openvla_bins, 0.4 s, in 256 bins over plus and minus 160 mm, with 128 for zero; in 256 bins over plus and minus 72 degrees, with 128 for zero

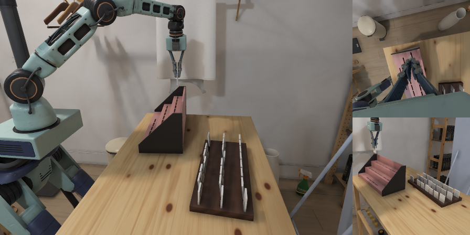R 6 -226 1138, 3 86 51, 100 1 -8, 4. Base. Camera 482, -3 -92 -38

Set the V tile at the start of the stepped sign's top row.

128 133 130 128 128 128 0 128 128 128
